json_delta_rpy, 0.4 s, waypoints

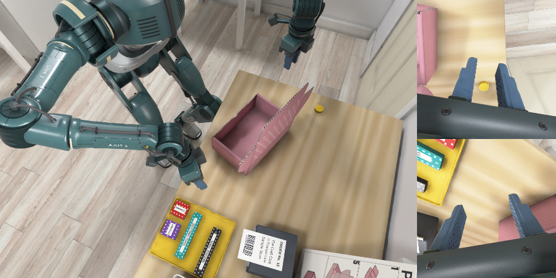R 491 -254 105, 24 13 -96, -85 51 -14, 58. L 463 217 160, 1 0 -100, 3 100 0, 26. Base. Camera 723 -426 865, -34 32 -88, 74 67 -4

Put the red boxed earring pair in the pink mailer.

{"right": {"position": {"x": 0.6, "y": -74.9, "z": -24.5}, "rotation": {"roll": -7.6, "pitch": 9.9, "yaw": 35.6}}, "left": {"position": {"x": -1.2, "y": 5.8, "z": 1.5}, "rotation": {"roll": 0.1, "pitch": 1.1, "yaw": 0.1}}, "base": {"forward": 0.2, "left": 0.0, "turn_left": 0.0}}
